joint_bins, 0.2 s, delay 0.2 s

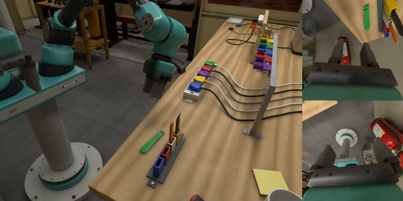R joints -11 30 79 -20 76 16, 664 -272 295, 0 0 -100, 0 -100 0, 94. L joints -12 46 76 9 56 68, 718 93 135, 2 -46 -89, 87 -42 24, 42. Camera 1043 -348 498, -48 65 -59, 80 61 1

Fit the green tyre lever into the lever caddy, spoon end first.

128 128 128 128 128 128 255 129 137 118 141 124 146 115
